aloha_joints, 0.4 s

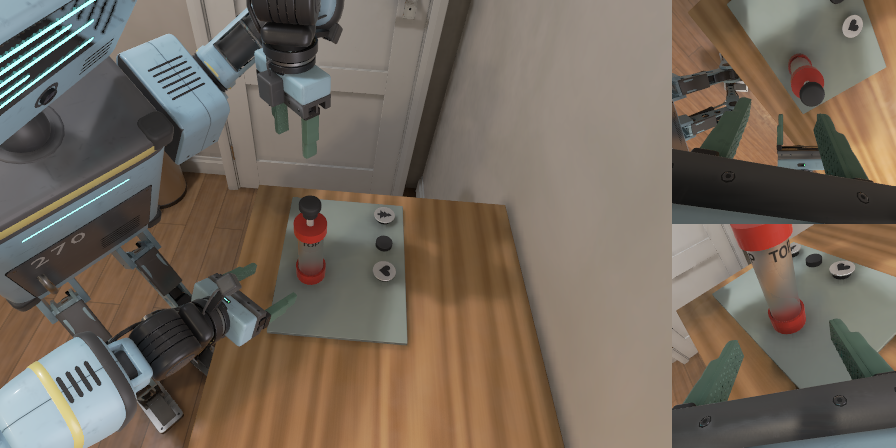R joints 130 18 -112 111 -68 5 -19, 415 147 102, -3 90 -43, 100 3 0, 85. L joints -2 125 71 112 -49 105 -44, 367 274 323, 1 0 -100, 98 -19 1, 62. Torso joints 379. Base. Camera 727 -85 733, -38 51 -77, 77 64 4
[-0.032, 2.186, 1.233, 1.955, -0.850, 1.833, -0.766, 0.57, 2.262, 0.316, -1.950, 1.930, -1.185, 0.092, -0.339, 0.77, 0.379, 0.000, 0.000, 0.000]

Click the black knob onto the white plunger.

done
